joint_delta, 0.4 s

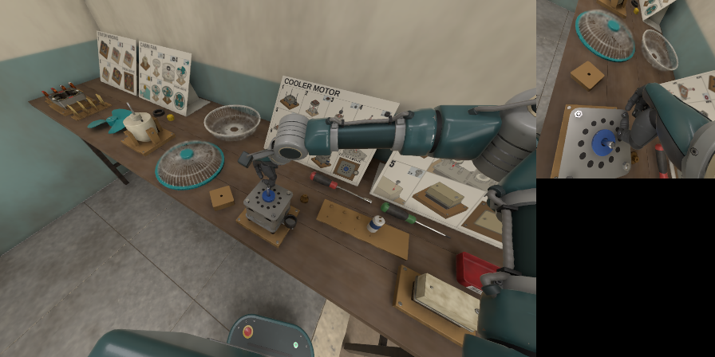R joints 105 22 -109 108 77 -50 51, 480 98 120, -13 -5 -99, 73 67 -13, 7, tips 17 31 106, 17 64 110, 6 44 74, -10 40 66, -21 39 59. Torso joints 641. Base. Camera 130 14 558, 63 13 -76, 20 -98 0

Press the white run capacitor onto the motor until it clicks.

R548546548487630471356499t499500500i500499499m500500500r500500500l500500499 B500500500
